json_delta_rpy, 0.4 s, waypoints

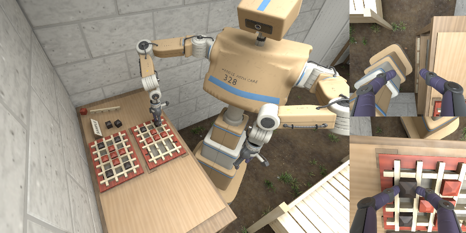R 292 -398 869, 0 0 -100, 50 87 1, 28, tips 0 -23 145, 0 22 146. L 367 143 977, 0 0 -100, 88 -47 0, 45, tips 0 31 146, 0 -31 146. Base. Camera 879 82 1718, -59 -35 -73, -53 85 1

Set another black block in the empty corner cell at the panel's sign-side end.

{"right": {"position": {"x": 0.8, "y": -0.4, "z": -9.7}, "rotation": {"roll": 0.0, "pitch": -0.1, "yaw": 0.0}, "grip": 0.11, "thumb": {"thumb_x": 0.0, "thumb_y": 19.5, "thumb_z": -7.7}, "index": {"index_x": 0.0, "index_y": -28.1, "index_z": -11.9}}, "left": {"position": {"x": 0.0, "y": 0.2, "z": 0.0}, "thumb": {"thumb_x": 0.0, "thumb_y": 0.1, "thumb_z": 0.0}, "index": {"index_x": 0.0, "index_y": -0.3, "index_z": -0.3}}}
